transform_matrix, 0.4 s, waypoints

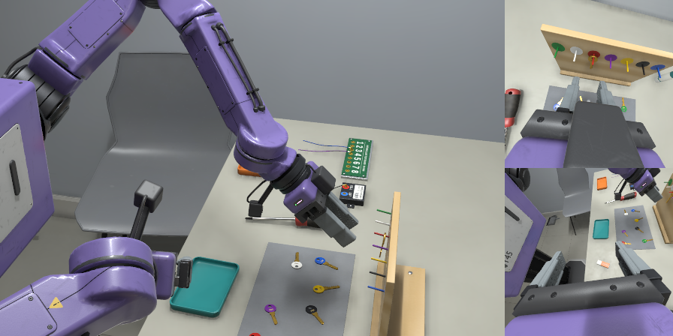R 381 -78 277, -18 81 -56, 98 18 -6, 94. L 611 252 138, 72 0 -69, 1 -100 0, 36. Camera 654 -720 827, -18 84 -51, 98 21 1
right matrix: -0.049 0.982 -0.185 0.381 0.563 0.180 0.806 -0.078 0.825 -0.064 -0.562 0.277; gripper: 0.094
left matrix: 0.692 0.007 0.722 0.611 0.006 -1.000 0.004 0.252 0.722 0.002 -0.692 0.138; gripper: 0.036

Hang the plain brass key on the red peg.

right matrix: -0.050 0.982 -0.184 0.380 0.564 0.179 0.806 -0.078 0.824 -0.064 -0.562 0.277
left matrix: 0.693 0.009 0.721 0.553 0.010 -1.000 0.004 0.251 0.721 0.005 -0.693 0.148
